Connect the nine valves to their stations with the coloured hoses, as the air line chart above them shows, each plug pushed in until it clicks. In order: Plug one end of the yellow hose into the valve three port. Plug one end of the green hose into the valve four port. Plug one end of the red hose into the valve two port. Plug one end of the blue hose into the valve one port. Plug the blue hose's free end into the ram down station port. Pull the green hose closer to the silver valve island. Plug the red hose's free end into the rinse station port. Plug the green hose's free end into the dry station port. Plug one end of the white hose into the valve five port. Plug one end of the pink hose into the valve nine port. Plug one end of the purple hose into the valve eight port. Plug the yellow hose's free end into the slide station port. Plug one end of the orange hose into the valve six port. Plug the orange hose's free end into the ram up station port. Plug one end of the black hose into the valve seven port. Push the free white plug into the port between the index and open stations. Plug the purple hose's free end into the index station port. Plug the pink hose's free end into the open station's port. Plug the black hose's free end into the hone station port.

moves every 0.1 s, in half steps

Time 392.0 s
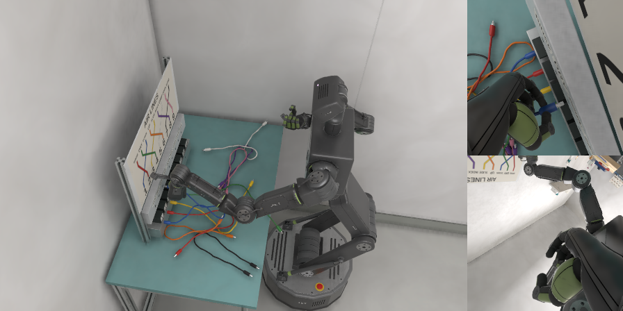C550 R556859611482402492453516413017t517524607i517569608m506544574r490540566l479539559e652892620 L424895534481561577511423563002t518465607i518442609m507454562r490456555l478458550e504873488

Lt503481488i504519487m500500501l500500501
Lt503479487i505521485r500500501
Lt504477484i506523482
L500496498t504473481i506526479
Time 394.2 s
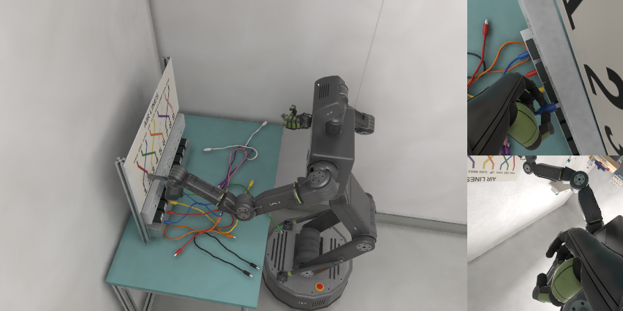C550 R556859611482402492453516413017t517524607i517569608m506544574r490540566l479539559e652892620 L420894535478556580511420559002t517465607i518442610m507454563r490456556l478458551e503871489

L488494502520498498500
L486490502506500501500
L487488504490500504500
L487488504477500506500
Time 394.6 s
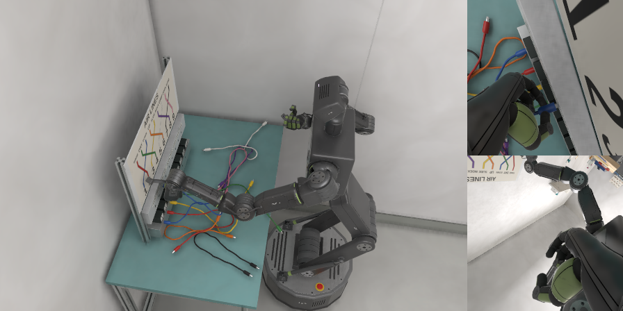C550 R557859610482402492453516413017t517524607i517569608m506544574r490540566l479539559e652892620 L420894535479552583510417554001t516464607i518441610m507454563r490456556l478458551e503870490

L485492505469500508500
L485496505463500511500
L485498505465500510500
L483494505471500507500
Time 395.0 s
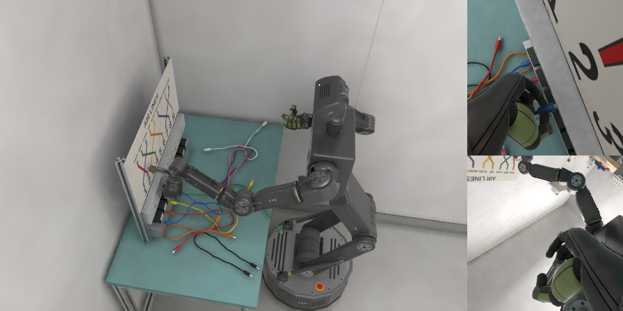C550 R557859611482402492453516413017t517524607i517569608m506544574r490540566l479539559e652892620 L419894535475570567514434574001t515464606i518441610m507454563r490456556l478458551e501867493

L480488503480500503500
L482486503500500500500
L484482501518500499500
L484486501530500499500
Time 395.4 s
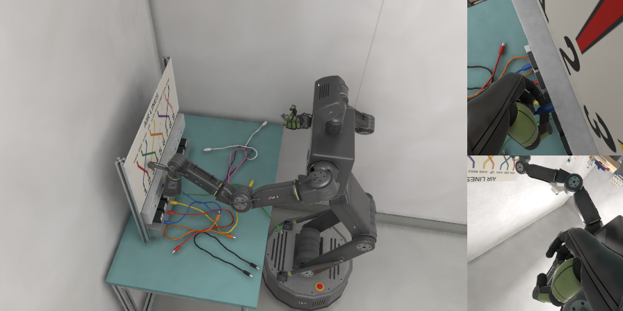C550 R557859611482402492453516413017t517524607i517569608m506544574r490540566l479539559e652892620 L418894535475572565512436576001t515463607i518441610m507454563r490456556l478458551e501865495

L484490501536500498500
L484494501538502497500
L482494503536502498500
L482490503526500499500
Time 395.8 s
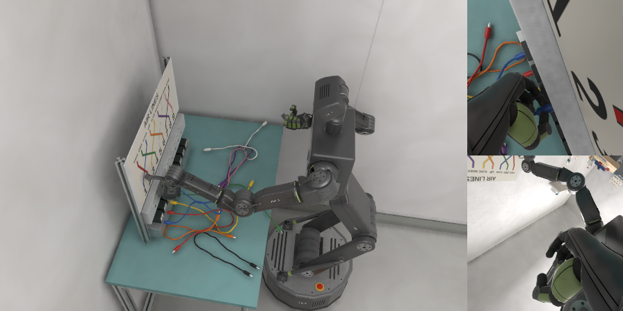C550 R557859611482402492453516413017t517524607i517569608m506544574r490540566l479539559e652892620 L418894536478556580510420559001t514463607i518441610m507454563r490456556l478458551e502868492

L482486503
L481484505496500503500
L483482505485500507500
L488488502483500509500
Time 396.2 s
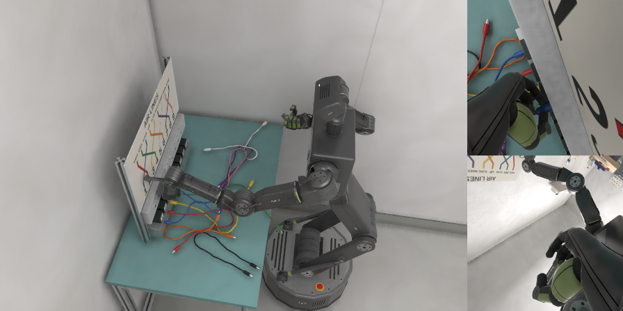C550 R557859611482402492453516413017t517524607i517569608m506544574r490540566l479539559e652892620 L418893536478555580509419558000t513462606i518440610m507454563r490456556l478458551e501867492

L496494499487498508500
L502498498493496507500i507529477e506514487
L506502497497496507500
L508502497501498506500
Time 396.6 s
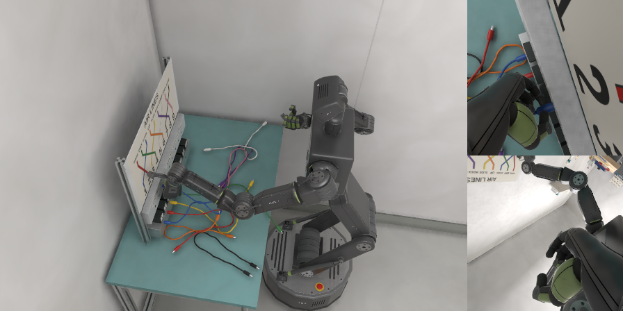C550 R556859611482402492453516413017t517524607i517569608m506544574r490540566l479539559e652892620 L418894536472559576511423563001t515463606i518440610m507454563r490456556l478458551e503871490

L508502497501498504500
hold
hold
hold
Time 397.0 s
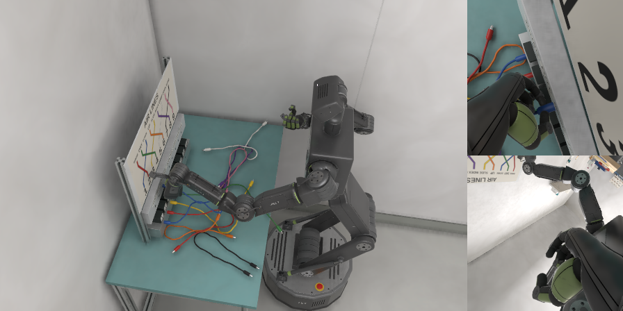C550 R556860611482402492453516413017t517524607i517569608m506544574r490540566l479539559e652892620 L418894536471558576512424563001t515463607i518440610m507454563r490456556l478458551e503872489

hold
hold
hold
hold
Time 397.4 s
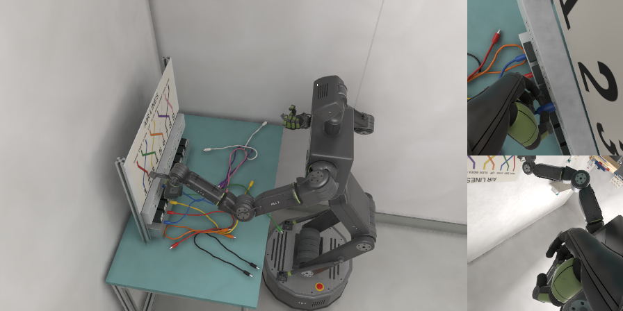C550 R556860611482402492453516413017t517524607i517569608m506544574r490540566l479539559e652892620 L418894536471558576512424563001t515463607i518440610m507454563r490456556l478458551e503872489

hold
hold
Lt505476481
hold
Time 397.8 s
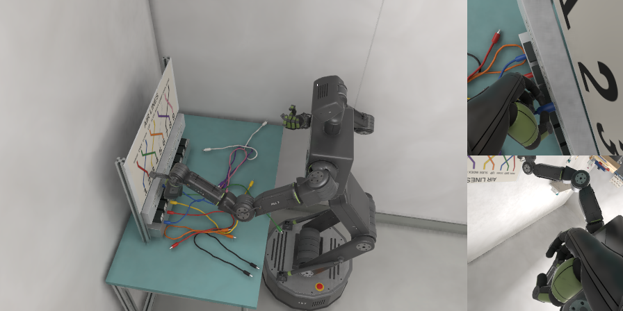C550 R556860611482402492453516413017t517524607i517569608m506544574r490540566l479539559e652892620 L418894536471558576512424563001t515463607i518440610m507454563r490456556l478458551e504872489

hold
hold
hold
hold
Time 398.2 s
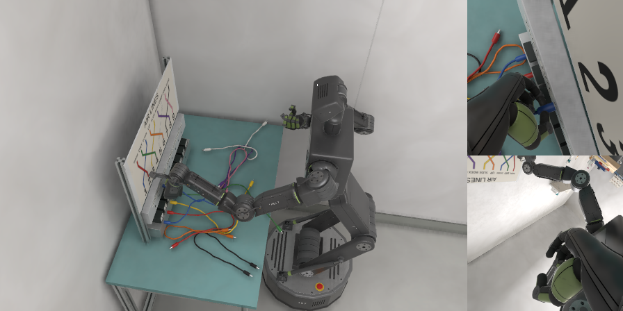C550 R556860611482402492453516413017t517524607i517569608m506544574r490540566l479539559e652892620 L418894536471558576512424563001t515463607i518440610m507454563r490456556l478458551e504872489

hold
hold
Lt503484489i504519488
Lt501497499i501504499
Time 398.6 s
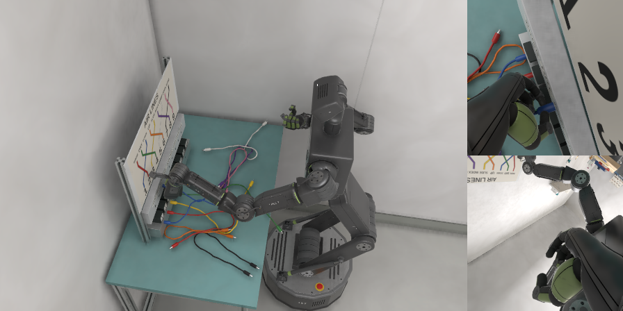C550 R556860611482402492453516413017t517524607i517569608m506544574r490540566l479539559e652892620 L418894536471558576512424563001t515464607i518441610m507454563r490456556l478458551e504872489

Lt500501500i500498500
Lt500503500i500495500
Lt500507499i499492499m500501502r500501501l500501501
Lt500513500i498489498m500502506r500500503
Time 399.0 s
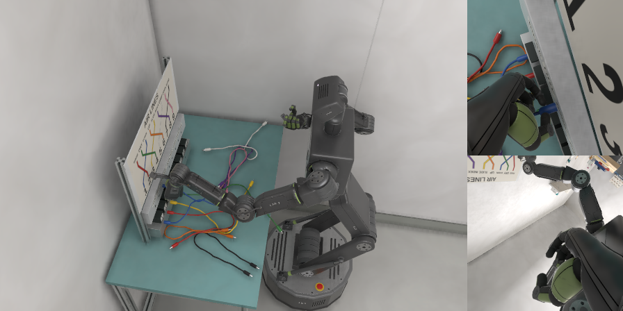C550 R556859611482402492453516413017t517524607i517569608m506544574r490540566l479539559e652892620 L419894535471558576512424563007t515467607i518436610m507455563r490457556l478459551e504873489

Lt501510501i499493498m500502507r500501504l500501504
Lt501504500i499497499m500501507r500502507l501502505
Li500501499m500500506l501501506
Lr500500503
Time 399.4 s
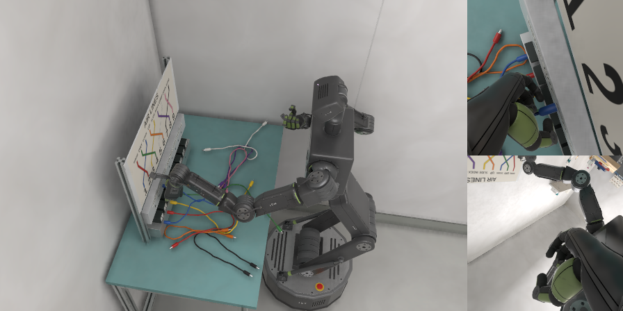C550 R556859611482402492453516413017t517524607i517569608m506544574r490540566l479539559e652892620 L419895535471558576512424563018t516476607i517430608m507457572r490459563l478461556e504873489

Lr500500502
Ll501500502
hold
Lr500501501
L503496495498502502500
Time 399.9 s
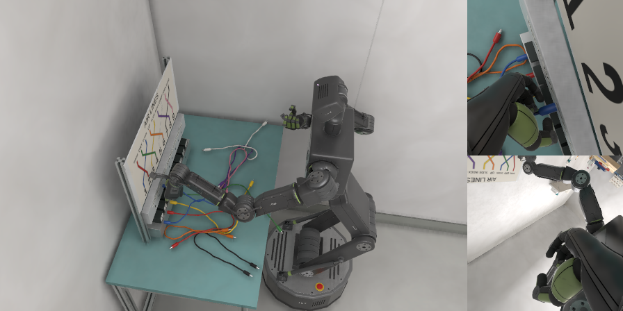C550 R556859611482402492453516413017t517524607i517569608m506544574r490540566l479539559e652892620 L419894535471558576512424563017t516475607i517431607m507456574r490459565l479461559e504873489

L505492491495510505500r500501501
L507486483492516510500
L510482478488522512500
L516482475484528515500
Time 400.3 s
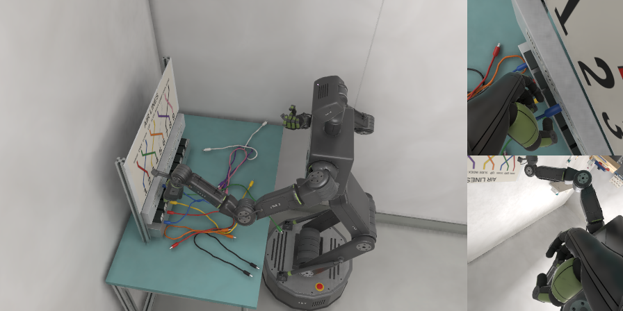C550 R556859611482402492453516413017t517524607i517569608m506544574r490540566l479539559e652892620 L420892532476562575527430566017t516475607i517431607m507456574r490460566l479461560e504873486

L526480477481534518500
L539482479477540518500
L547482479473548519500
L549482481471552519500
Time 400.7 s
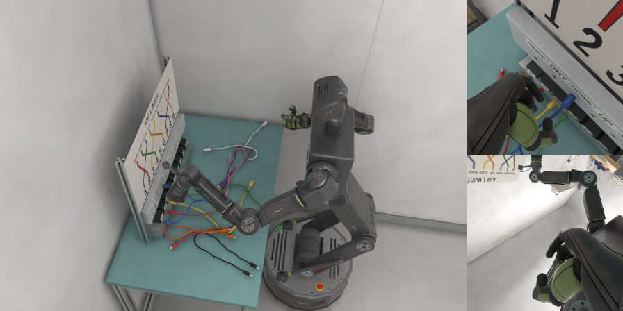C550 R556859611482402492453516413017t517524607i517569608m506544574r490540566l479539559e652892620 L428889528487571569553446565017t516475607i517431607m507456574r490460566l479461560e507876476

L552484483469554520500
L552486485467554520500e517496444
L554486486469556518500
L554484486469556518500
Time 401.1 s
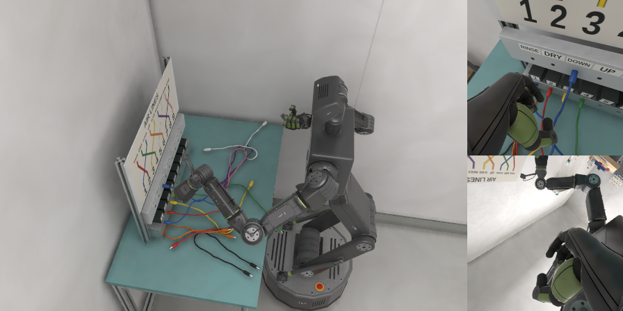C550 R556859611482402492453516413017t517524607i517569608m506544574r490540566l479539559e652892620 L441887523502587550586473544017t516475607i517431607m507456574r490460566l479461560e511876465

L557486488468556516500
L559488490468556514500
L561488489470556511500
L564490493472558511500
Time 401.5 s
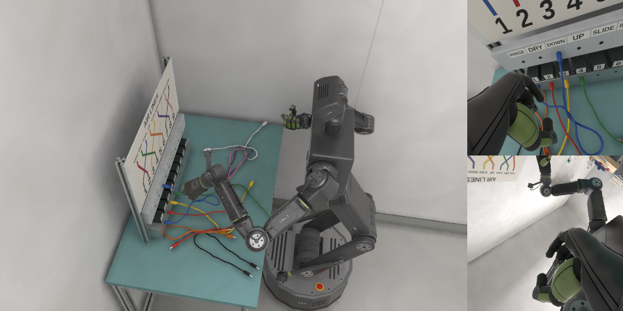C550 R556859611482402492453516413017t517524607i517569608m506544574r490540566l479539559e652892620 L454885520507597525599491508017t516475607i517431607m507456574r490460566l479461560e514874455

L566492494473558509500
L567494498473560507500
L567494502474560505500
L570496506476560504500
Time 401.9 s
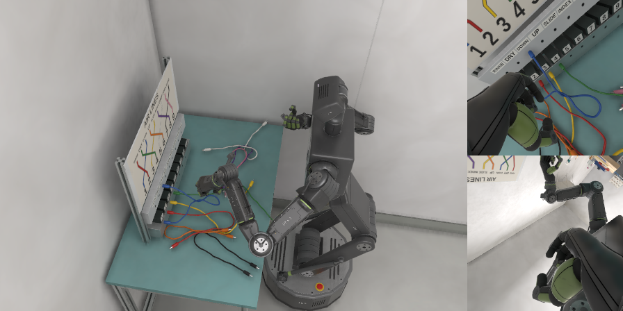C550 R556859611482402492453516413017t517524607i517569608m506544574r490540566l479539559e652892620 L469884519507600502594494465017t516475607i517431607m507456574r490460566l479461560e517871448

L570500508480560502500
L571502512482562499500
L573504513483564497500
L574506517487564496500
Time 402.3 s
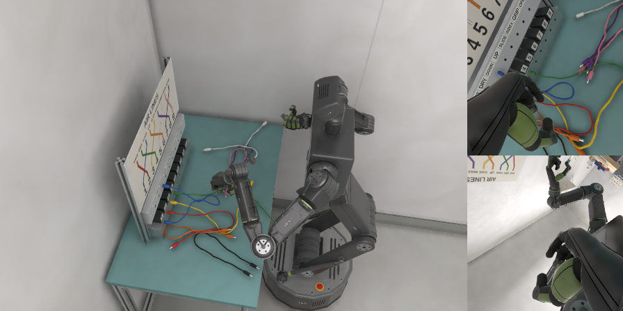C550 R556859611482402492453516413017t517524607i517569608m506544574r490540566l479539559e652892620 L485885520503599485567487427017t516475607i517431607m507456574r490460566l479461560e519869445

L573508522491562494500
L573512524492562491500
L574516526494562489500
L574522528496562487500
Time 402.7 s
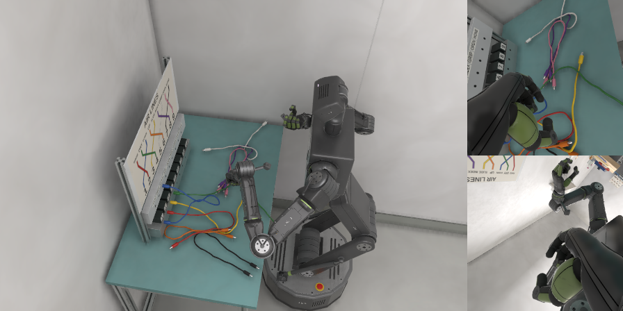C550 R556859611482402492453516413017t517524607i517569608m506544574r490540566l479539559e652892620 L501888525500598479526480406017t516475607i517431607m507456574r490460566l479461560e519870446

L574530530497562484500
L574538528497560484500
L571550524497560484500
L562562519496558487500
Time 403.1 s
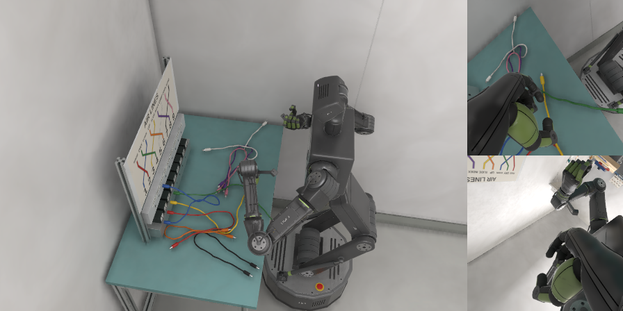C550 R556859611482402492453516413017t517524607i517569608m506544574r490540566l479539559e652892620 L515896530500597477484477404017t516475607i517431607m507456574r490460566l479461560e518876452

L549574512493554493500
L538582506489550498500
L523578502488544502500
L512570500489536506500
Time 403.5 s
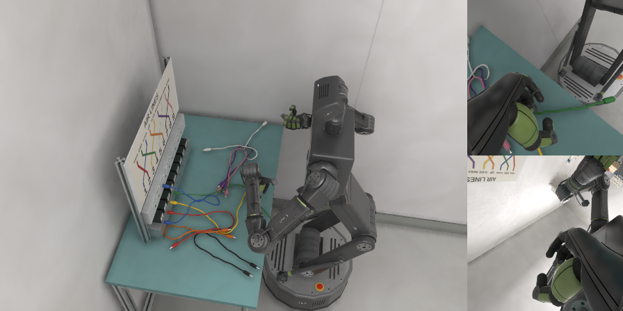C550 R556859611482402492453516413017t517524607i517569608m506544574r490540566l479539559e652892620 L524915532491595470447470421017t516475607i517431607m507456574r490460566l479461560e519883457

L506560499491530506500
L504548499493526505500
L502538500493520505500
L502526500494514503500
